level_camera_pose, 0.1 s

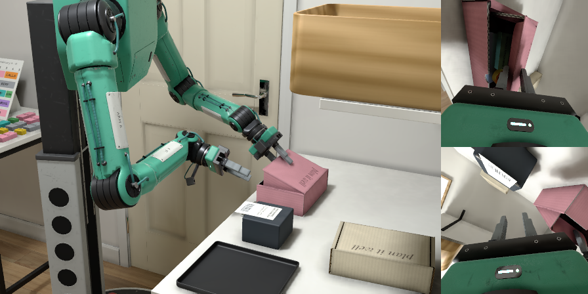R 78 605 1436, 88 29 -38, 11 65 76, 34. L 218 644 1619, 69 62 -37, 55 -78 -30, 25. Base. Camera 749, 0 34 94, 100 -1 0
R520651609588529462511565576034 L554661655569562463555422470025 B500500500

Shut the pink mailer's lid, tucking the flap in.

R518651606587532462502573568034 L554662655568563463555422470024
